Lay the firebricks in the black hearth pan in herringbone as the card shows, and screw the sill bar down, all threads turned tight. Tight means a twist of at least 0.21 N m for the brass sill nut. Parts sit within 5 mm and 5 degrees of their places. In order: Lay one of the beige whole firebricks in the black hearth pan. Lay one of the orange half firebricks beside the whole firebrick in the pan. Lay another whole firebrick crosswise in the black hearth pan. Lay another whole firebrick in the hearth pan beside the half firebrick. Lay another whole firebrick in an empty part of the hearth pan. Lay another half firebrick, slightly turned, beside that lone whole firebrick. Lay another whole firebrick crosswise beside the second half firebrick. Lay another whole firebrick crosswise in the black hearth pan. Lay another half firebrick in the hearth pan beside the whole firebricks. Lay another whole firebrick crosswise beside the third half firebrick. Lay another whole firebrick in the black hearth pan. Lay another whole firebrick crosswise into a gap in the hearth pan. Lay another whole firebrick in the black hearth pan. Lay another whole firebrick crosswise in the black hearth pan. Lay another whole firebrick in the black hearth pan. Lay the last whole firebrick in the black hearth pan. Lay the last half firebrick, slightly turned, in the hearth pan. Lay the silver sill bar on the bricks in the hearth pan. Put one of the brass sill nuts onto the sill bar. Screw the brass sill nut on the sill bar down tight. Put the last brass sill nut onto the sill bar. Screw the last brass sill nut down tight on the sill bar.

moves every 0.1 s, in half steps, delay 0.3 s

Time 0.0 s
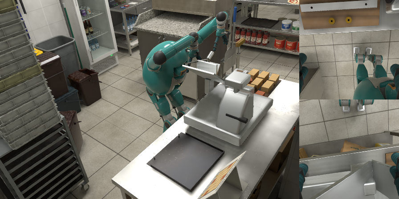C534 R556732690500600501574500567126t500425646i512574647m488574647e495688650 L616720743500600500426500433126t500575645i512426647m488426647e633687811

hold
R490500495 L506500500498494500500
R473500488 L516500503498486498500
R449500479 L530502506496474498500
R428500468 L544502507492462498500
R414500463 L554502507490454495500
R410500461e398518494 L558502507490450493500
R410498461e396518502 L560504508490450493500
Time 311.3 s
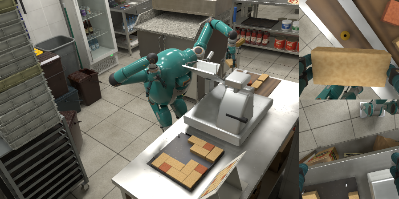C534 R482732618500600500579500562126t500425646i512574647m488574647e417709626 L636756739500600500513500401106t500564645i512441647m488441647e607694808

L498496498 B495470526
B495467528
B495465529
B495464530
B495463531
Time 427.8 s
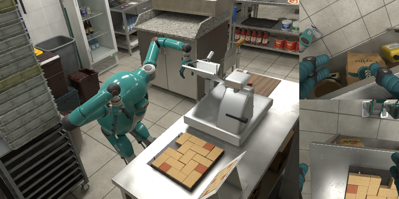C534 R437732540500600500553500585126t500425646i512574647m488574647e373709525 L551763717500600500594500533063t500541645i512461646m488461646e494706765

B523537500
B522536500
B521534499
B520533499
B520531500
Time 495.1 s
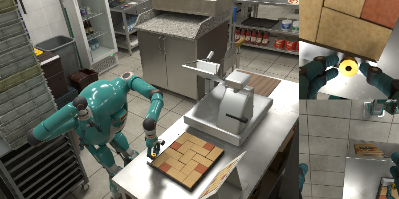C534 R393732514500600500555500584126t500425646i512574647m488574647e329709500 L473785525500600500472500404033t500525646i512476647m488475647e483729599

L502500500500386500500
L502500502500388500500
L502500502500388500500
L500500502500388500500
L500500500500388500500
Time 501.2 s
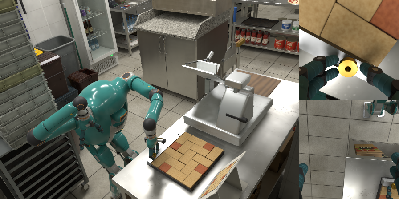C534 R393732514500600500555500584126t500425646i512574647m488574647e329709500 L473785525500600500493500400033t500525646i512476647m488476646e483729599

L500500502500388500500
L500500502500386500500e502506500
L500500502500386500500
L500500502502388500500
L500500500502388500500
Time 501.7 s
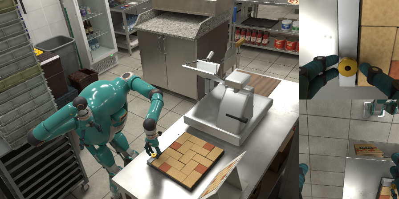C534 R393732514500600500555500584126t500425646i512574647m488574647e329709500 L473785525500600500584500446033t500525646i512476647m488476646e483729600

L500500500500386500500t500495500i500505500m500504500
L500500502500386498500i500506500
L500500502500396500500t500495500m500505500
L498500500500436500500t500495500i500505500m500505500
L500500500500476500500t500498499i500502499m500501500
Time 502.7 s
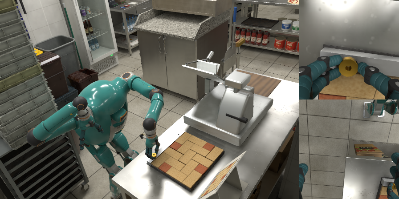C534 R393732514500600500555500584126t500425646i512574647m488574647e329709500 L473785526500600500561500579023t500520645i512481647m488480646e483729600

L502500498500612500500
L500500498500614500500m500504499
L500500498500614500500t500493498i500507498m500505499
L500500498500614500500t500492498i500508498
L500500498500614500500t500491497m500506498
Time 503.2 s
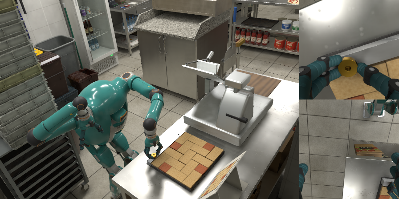C534 R393732514500600500555500584126t500425646i512574647m488574647e329709500 L473785526500600500598500522022t500520645i512481646m488481646e483729599

L500500498500612500500
L500500500500614500500i500509497
L500500500500614500500
L500500500500614500500
L500500500500614500500t500493498i500507498m500505499
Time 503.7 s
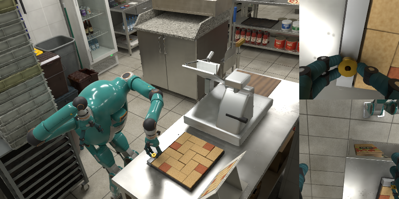C534 R393732514500600500555500584126t500425646i512574647m488574647e329709500 L473785525500600500566500425021t500519645i512481647m488481646e483729599

L500500500500614502500t500492498i500508498
L500500500500614502500t500491497m500506498
L500500500500614500500
L500500500500614500500
L500500502500614500500
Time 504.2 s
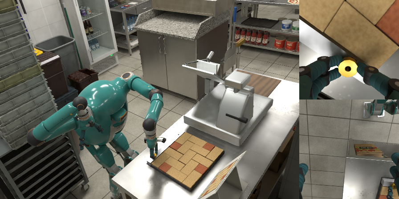C534 R393732514500600500555500584126t500425646i512574647m488574647e329709500 L472785525500600500464500407021t500519645i512482647m488481646e483729599

L500500502498614500500
L500500500500614502500
L500500500500614500500
L502500500500614500500
L502500502500614500500
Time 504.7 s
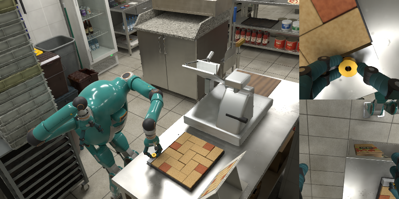C534 R393732514500600500555500584126t500425646i512574647m488574647e329709500 L472785525500600500401500488021t500520645i512482647m488481646e483729599

L502500500500612500500
L502500500500614502500
L502500500500614502500
L502500500500606500500t500493497i500505498m500504499
L502500500500562500500t500498499i500502499m500501499
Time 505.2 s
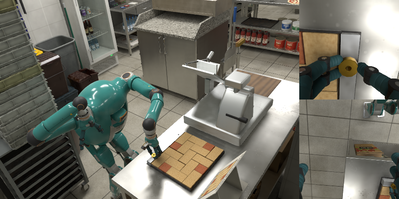C534 R393732514500600500555500584126t500425646i512574647m488574647e329709500 L472785526500600500443500582021t500520645i512482647m488482646e484729600

L500500500500508500500t500501500i500499500m500499500
L500500500500450500500t500502500i500498500m500498500
L500500500500408500500t500503500i500497500m500497500
L500500500500392500500t500504500i500496500m500496500
L498500500500390500500m500498500
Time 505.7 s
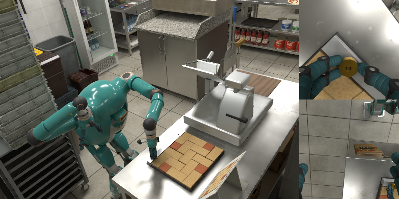C534 R393732514500600500555500584126t500425646i512574647m488574647e329709500 L472785526500600500491500600024t500521645i512481647m488480646e484729600

L498500498502388500500i500497500m500499500
L498500498502388500500m500499500
L498500498500390498500e498506500
L498500500500390498500m500498501
L500502500500390500500
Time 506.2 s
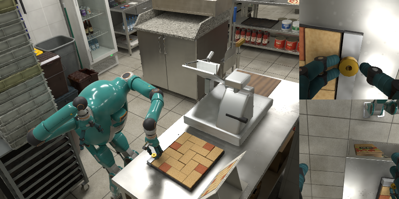C534 R393732514500600500555500584126t500425646i512574647m488574647e329709500 L472785526500600500410500543032t500525646i512476647m488477646e483729599

L500500498500388500500
L502500498500388500500
L500500498500390500500
L502500500500390500500
L502500500500388498500
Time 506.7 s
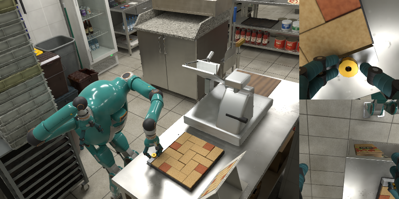C534 R393732514500600500555500584126t500425646i512574647m488574647e329709500 L472785525500600500418500443033t500525646i512476647m488475647e483730599

L502500500500388498500
L500500500500390500500
L502500500500390500500
L502500500500388500500
L500500500500388500500
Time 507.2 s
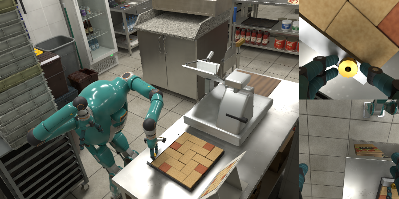C534 R393732514500600500555500584126t500425646i512574647m488574647e329709500 L473786525500600500509500400033t500525646i512476647m488475647e483730599

L500500500500390500500
L500500502500390500500
L502500502500388500500
L502500502500388500500e502506500
L500500502500390500500t500496500i500505500m500505500
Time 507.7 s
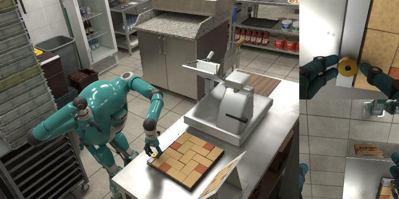C534 R393732514500600500555500584126t500425646i512574647m488574647e329709500 L473786525500600500591500459033t500525646i512476647m488475647e483729599

L498500502500390500500t500495500
L498500500500396500500t500495500i500505500m500506500
L498500500500436500500t500495500i500505500m500505500
L500500500500478500500t500497499i500502499m500503499
Lt500494497i500504498m500504498
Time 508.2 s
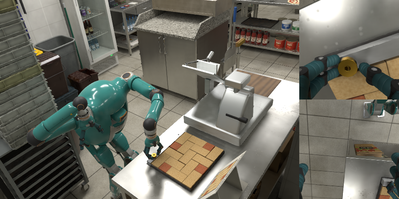C534 R393732514500600500555500584126t500425646i512574647m488574647e329709500 L473785526500600500581500559026t500522646i512479647m488479647e484730600

Lt500491496i500507497m500506497
L500500500500508500500t500490496i500508497m500507497
L500498500500546500500t500485494i500512496m500511496
L500498498502586502500t500482492i500515494m500513495
L500498498502602502500t500481492m500514495
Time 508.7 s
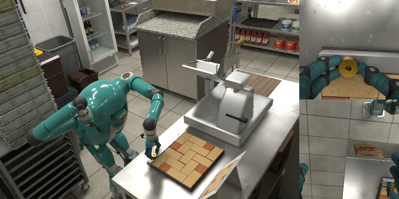C534 R393732514500600500555500584126t500425646i512574647m488574647e329709500 L473786526500600500569500572022t500520645i512481646m488481646e484730600

L500496498500604500500t500481492i500516494m500514495
L500496498498606500500
L500496498498608500500
L500496500500606500500
L500496500500606500500
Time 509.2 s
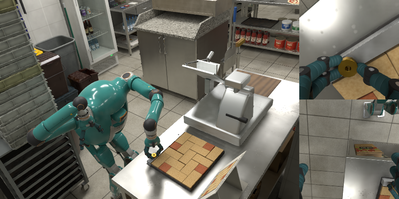C534 R393732514500600500555500584126t500425646i512574647m488574647e329709500 L473786525500600501600500498020t500519644i512482646m488482646e483730599

L500498500500606500500
L500496500500606500500t500483493i500515495
L500496500500606500500
L500496500500606502500
L500496500500606502500
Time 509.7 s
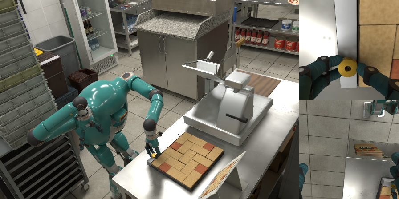C534 R393732514500600500555500584126t500425646i512574647m488574647e329709500 L473786525500600500551500414020t500519644i512482646m488482646e483730599

L500498500498606500500
L500496500498606500500
L500496500500606500500i500514495m500513496
L500496500500606500500
L502496500500602502500t500481492i500516494m500515495
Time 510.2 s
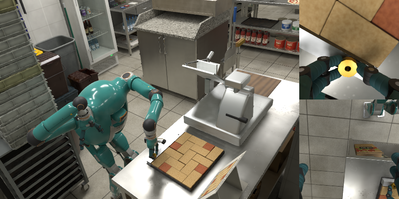C534 R393732514500600500555500584126t500425646i512574647m488574647e329709500 L472786525500600500455500411020t500519645i512482646m488482646e483730599

L502496500500584502500t500477489i500519492m500518493
L500496500498562500500t500476489
L500496498498552500500
L500496498500550500500
L500496498500550500500
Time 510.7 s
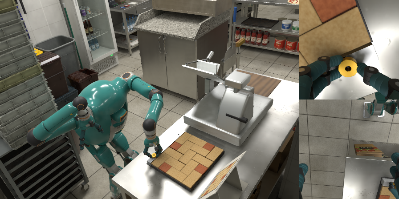C534 R393732514500600500555500584126t500425646i512574647m488574647e329709500 L472786526500600501402500479020t500519645i512482646m488483646e483730599

L500496498500550502500
L500496500500550502500
L500496498498550500500
L500496498498550500500
L500496498500548500500
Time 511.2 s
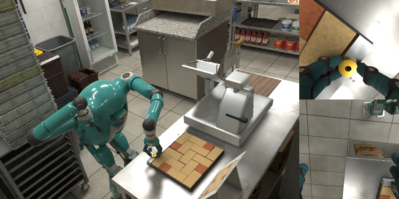C534 R393732514500600500555500584126t500425646i512574647m488574647e329709500 L472786526500600501403500526020t500519645i512482646m488483646e483730599

L500496498500538500500
L500498498500526500500
L500500500500492500500
hold
L500500498500496500500
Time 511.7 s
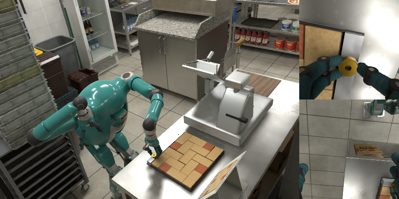C534 R393732514500600500555500584126t500425646i512574647m488574647e329709500 L472786526500600501421500561020t500519645i512482646m488483646e483730599

hold
hold
L500498498498496500500t500484493i500513496m500511496
L498492498498492500500t500496499i500503499m500503499
L498476500t500501500i500499500m500499500
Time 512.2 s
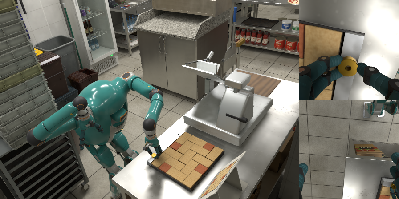C534 R393732514500600500555500584126t500425646i512574647m488574647e329709500 L472786526500600501418500557020t500519645i512482646m488483646e483730599

L500460506500494500500t500502500i500498500m500498500
L506454536500482500500t500503500i500497500m500497500
L516462569500468500500t500509500i500491500m500490500
L522470596500454502500i500491500m500490500
L525476612500446502500t500506500
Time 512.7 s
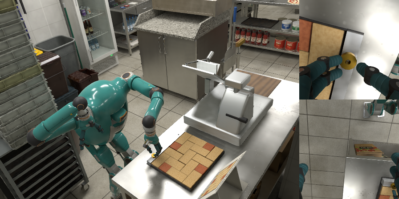C534 R393732513500600501555500584126t500425646i512574647m488574647e329709500 L473779529501600500413501549024t500521645i512480646m488481646e487726602

L525480618502444500500t500503500
L525482620502442500500
L525484620502442502500
L527484620502442502500
L527486620502442502500
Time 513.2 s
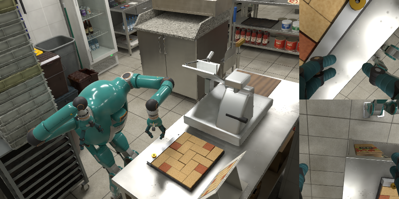C534 R393732514500600501555500584126t500425646i512574647m488574647e329709500 L479772559501600499400501502041t500529645i512472646m488471646e506723628

L527488620502442502500
L527492620502440502500
L527492620502440500500e501484624
L527494622504442500500e488476632
L527494620502442502500
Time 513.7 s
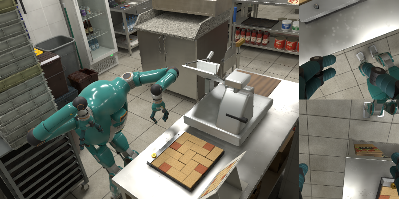C534 R393732514500600501555500584126t500425646i512574647m488574647e329709500 L487768591500600498414499449041t500530645i512472646m488471646e514720661

L527498620502442502500
L527498620502442502500
L527500618502442502500
L527502618502442500500
L527504614500444500500
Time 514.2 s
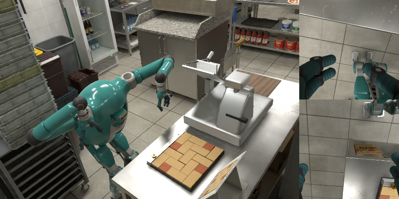C534 R393732514500600501555500584126t500425646i512574647m488574647e329709500 L494767624500600499454499411041t500530645i512472646m488471646e505715699

L526504606500450500500
L519502581502462500500
L513502555502474500500
L506502526500486500500
hold
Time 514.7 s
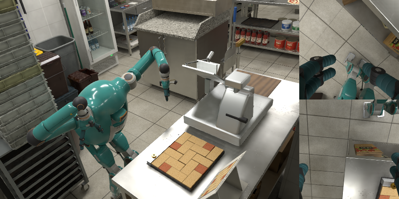C534 R393732514500600501555500584126t500425646i512574647m488574647e329709500 L501767653500600499501499400041t500530645i512472646m488471646e480708726

L500500500
hold
hold
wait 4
B501501501
B504504503
